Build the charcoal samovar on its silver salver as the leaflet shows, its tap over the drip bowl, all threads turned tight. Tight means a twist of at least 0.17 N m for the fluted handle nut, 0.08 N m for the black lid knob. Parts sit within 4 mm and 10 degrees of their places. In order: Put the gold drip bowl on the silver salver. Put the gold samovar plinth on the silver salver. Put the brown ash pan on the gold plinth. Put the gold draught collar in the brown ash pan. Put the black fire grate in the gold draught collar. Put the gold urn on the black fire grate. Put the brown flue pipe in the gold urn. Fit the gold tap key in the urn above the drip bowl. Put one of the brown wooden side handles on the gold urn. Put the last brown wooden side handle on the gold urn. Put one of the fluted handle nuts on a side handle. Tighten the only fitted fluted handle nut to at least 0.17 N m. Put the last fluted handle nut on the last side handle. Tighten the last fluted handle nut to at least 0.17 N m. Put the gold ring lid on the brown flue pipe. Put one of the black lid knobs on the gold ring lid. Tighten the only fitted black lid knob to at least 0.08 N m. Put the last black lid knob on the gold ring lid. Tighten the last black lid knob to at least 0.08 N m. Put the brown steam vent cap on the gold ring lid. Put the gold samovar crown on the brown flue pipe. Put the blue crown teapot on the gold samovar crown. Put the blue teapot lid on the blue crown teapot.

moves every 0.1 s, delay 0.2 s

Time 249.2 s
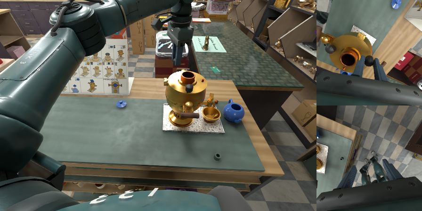C544 R597564271500600500554500416072e630522205 L520570378500600500471500596025e459528332 E523544

L506503502500497499500
hold
hold
hold
L503505501
L505511502
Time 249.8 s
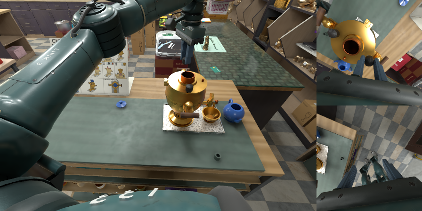C544 R597564271500600500554500416072e630522205 L526570379501600500463500593025e471528329 E523544

L506513502500500501500
L505511501
L503509500
L500506501
L499505501
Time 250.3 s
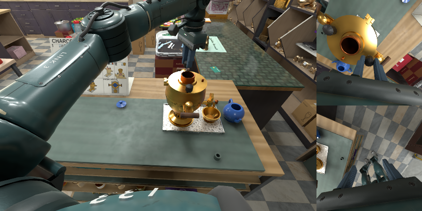C544 R597564271500600500554500416072e630522205 L529575380500600500463500593025e475531329 E523544

L499505500
L500507499
L500509500
L500506501
hold
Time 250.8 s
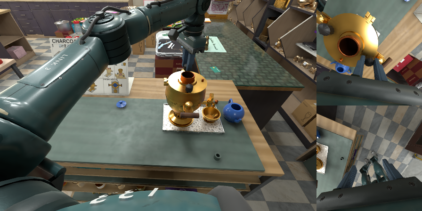C544 R597564271500600500554500416072e630522205 L529579380500600500463500593025e474533329 E523544

L500501500
hold
L500501500500503500500
L500501500500518500500
L500501500500535501500
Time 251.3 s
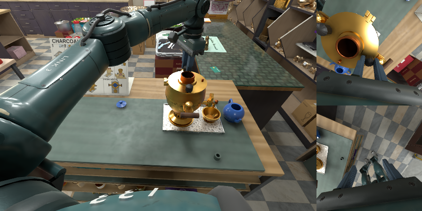C544 R597564271500600500554500416072e630522205 L529580380500600500463500593025e474533329 E523544

L500501500499547501500
L500501500499554501500e502498500
L500501499500556501500
L500501499500556501500
L500501500499556501500
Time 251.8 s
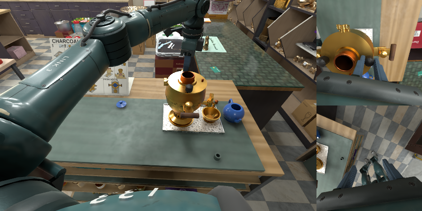C544 R597564271500600500554500416072e630522205 L529580380500600500539500592025e474533329 E523544

L500501500499556502500
L500501499499555502500e503497499
L500501499499555501500
L500501499499556501500
L499501499499556501500
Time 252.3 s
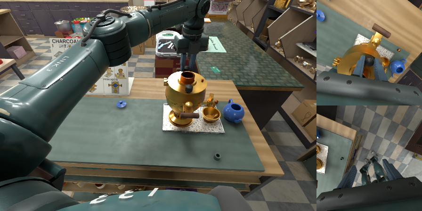C544 R597565271500600500554500416072e630522205 L529580380500600500599500511025e474533329 E523544

L499501500499555502500
L499501500499555502500
L499500500499556502500e501498499
L499500500500556501500
L500500500500556501500
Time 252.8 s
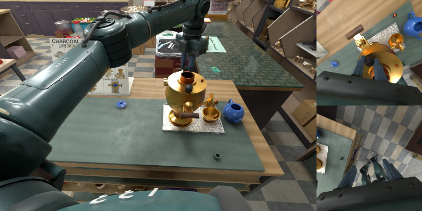C544 R597565271500600500554500416072e630522205 L529580380500600500558500418025e474534329 E523544

L500500500500556501500
L500500500499556501500
L500500500499555502500e502498498
L500500500500555502500
L500500500500556501500
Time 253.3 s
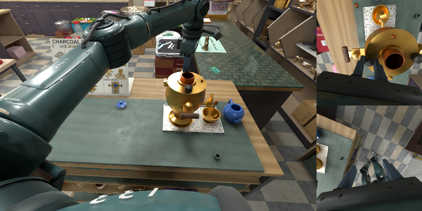C544 R597565271500600500554500416072e631522205 L529581380500600500456500410025e474535330 E523544

L500500500499556501500
L500500500499556501500
L501500500499556501500e501498499
L500500500499555501500
L500500500500549501500
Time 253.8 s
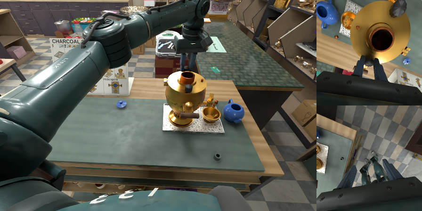C544 R597565271500600500554500416072e630522205 L529581380500600500400500495025e474535329 E523544

L500500500500541501500
L500500500500524501500
hold
L501500500500501500500
hold
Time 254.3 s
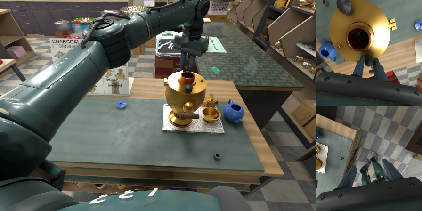C544 R597565271500600500554500416072e631522205 L529581380500600500421500561025e474535330 E523544

hold
L500500500500483500507
L500500500500465499500e500496500
L500500500501455499500
L499500500501449499500
L500500500500447499500
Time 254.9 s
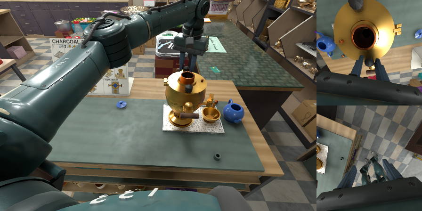C544 R597565271500600500554500416072e630522205 L529581380500600500408500539032e474534329 E523544

L500500500500447499500
L500500500501447500500
L500500500501447500500e502498499
L500500500500447499500
L500500500500446498500
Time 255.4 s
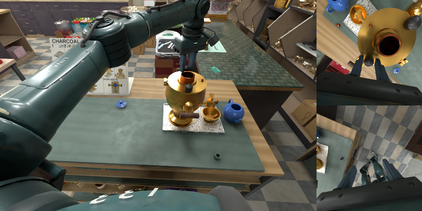C544 R597564271500600500554500416072e630522205 L529580380500600501417500443032e474534329 E523544

L500501500501447499500
L499500500501447500500e499498499
L500500499500447499500
L500500500500447499500
L500500500501447499500
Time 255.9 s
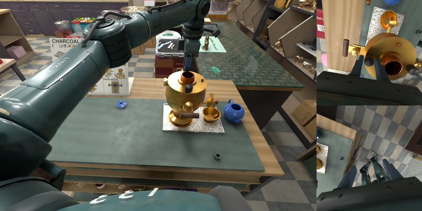C544 R597565271500600500554500416072e630522205 L529581380499600501505501400032e474534329 E523544

L500500500501447499500e499498500
L500500500500446499500
L500500500500446499500
L500500500501447499500
L500500500501447499500e497497500
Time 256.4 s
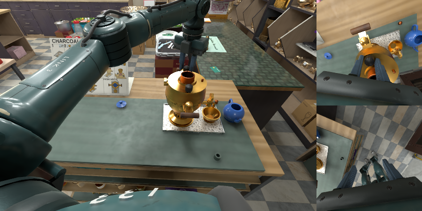C544 R597564271500600500554500416072e630522205 L529580380499600500588500452032e474534329 E523544

L500500500501447499500
L500499500501447499500
L500500500500447499500
L500500500500446499500
L500500500501447499500e498497500
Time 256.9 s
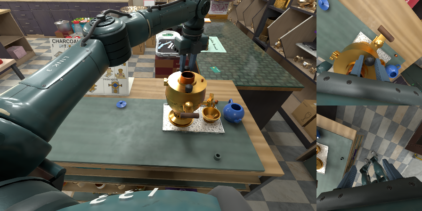C544 R597565271500600500554500416072e630522205 L529580380500600500587500549032e474534329 E523544

L500500500501448499500
L500500500501453499500
L500501500500461499500
L500500500500477499500
hold
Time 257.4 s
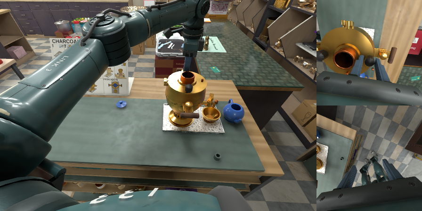C544 R597565271500600500554500416072e630522205 L529581380500600500508500600032e474533329 E523544

hold
hold
L500500500500500500489
hold
hold
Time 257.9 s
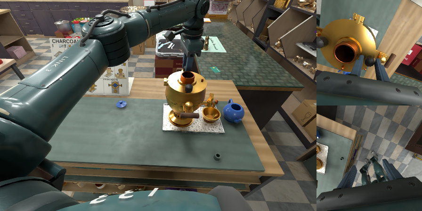C544 R597565271500600500554500416072e630522205 L529581380500600500487500599031e473534329 E523544

L500500500
L500500500500509501500
L500500500500526501495
L500500500500540501500
L500500500499548501500
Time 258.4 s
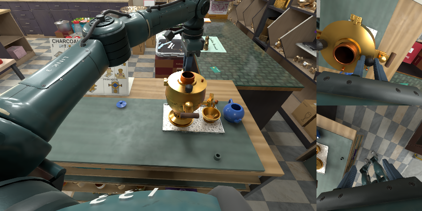C544 R597565271500600500554500416072e630522205 L529581380500600500498500600024e474534329 E523544

L500500500499552501500e501498499
L500500500499553501500
L500500500499553501500
L500500500499553501500
L499500499499553502500
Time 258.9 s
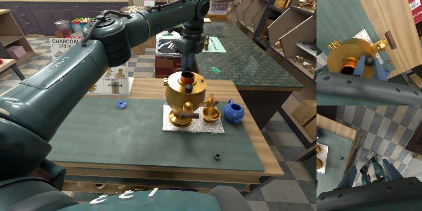C544 R597565271500600500554500416072e630522205 L529581380500600500580500560024e474534329 E523544

L499500499500553502500e500498500
L499500500500554501500
L499500500499553502500
L500500500499553502500
L500500500500553502500e502499500
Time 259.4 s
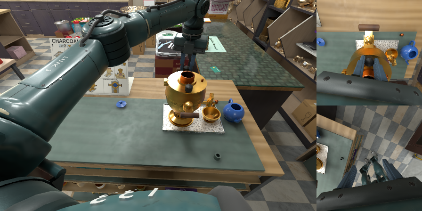C544 R597564271500600500554500416072e630522205 L529580380501600500593500463024e473534329 E523544

L499500499500553502500
L499500500500554502500
L500501500500554501500
L500500500500553501500e500499501
L500500500500553502500
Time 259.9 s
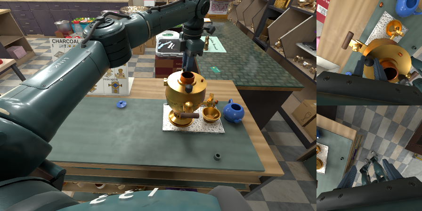C544 R597565271500600500554500416072e630522205 L529581380500600500518500402024e474534329 E523544

L500500500500554502500
L500500500500553501500e500497501
L500500500499553501500
L500500500499553501500
L500500500499554501500
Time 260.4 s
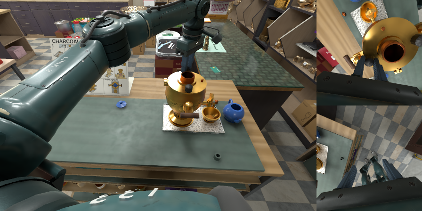C544 R597565271500600500554500416072e630522205 L529581380500600501426500433024e474534329 E523544

L500500500499554501500
L500500500499553501500
L500500500500550501500e499498500
L500500500500544501500
L500500500500531501500
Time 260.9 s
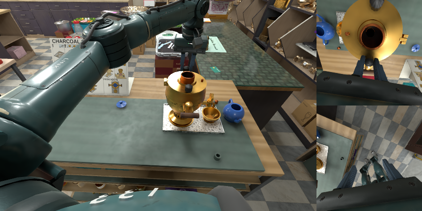C544 R597564271500600500554500416072e630522205 L529581380501600500404501528024e474535330 E523544

L500500500500514501500
L500500500500504501500
hold
hold
L500500500501482500510
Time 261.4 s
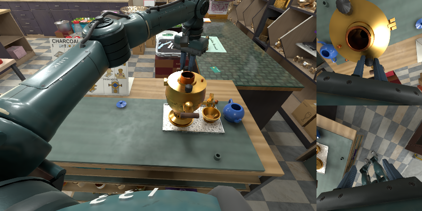C544 R597564271500600500554500416072e630522205 L529581380501600500421500561024e473534330 E523544

L500500500501464500508
L500500500500454500500
L500501500500449500500e502496498
L500501500501447499500
L500499500501447499500
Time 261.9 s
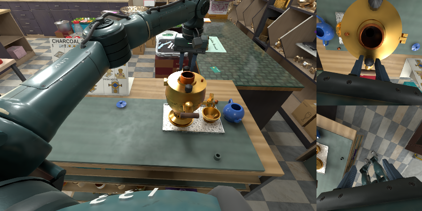C544 R597564271500600500554500416072e630522205 L529581380500600500401500510032e474535330 E523544

L500499500500446499500
L500500500500446499500
L500501500501447499500
L500500500501447499500e499498500
L500500500500446499500
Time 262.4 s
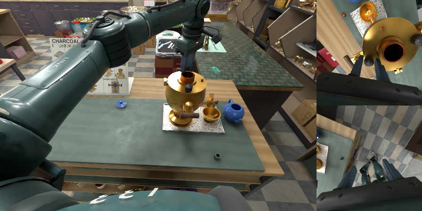C544 R597564271500600500554500416072e630522205 L529581380500600501439500421032e474534329 E523544

L500500500500446499500
L500500500500446499500
L500500500500447499500e500497499
L500500500501447499500
L500499500501447500500
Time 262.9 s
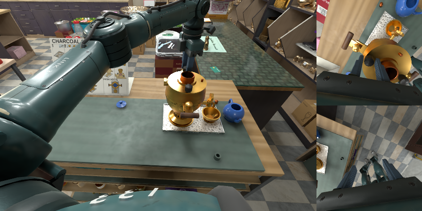C544 R597564271500600500554500416072e630522205 L529581380500600500537500407032e474534329 E523544

L500500500500446499500
L500500500500446499500
L499500500501446499500
L500500499501447499500e498497501
L500500500500447499500
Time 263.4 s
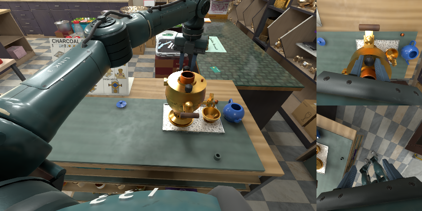C544 R597564271500600500554500416072e630522205 L529580380500600500599500483032e475534329 E523544

L500500500500447499500
L500501500501452499500
L500500500501461499500
L500500500500477500500
L500500500
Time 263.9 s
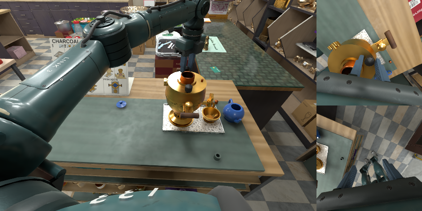C544 R597565271500600500554500416072e630522205 L529581380500600500571500571032e474534329 E523544

hold
hold
L500500500500500500489
hold
hold
L500500500500500499495
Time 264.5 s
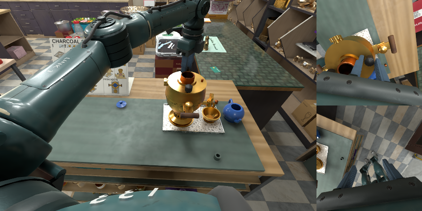C544 R597565271500600500554500416072e631522205 L529581380500600500561500579027e475534329 E523544

L500500500500503500500
L500500500500517500500
L500500500500534500500e497497500
L500500500500545501500
L500500500500551501500
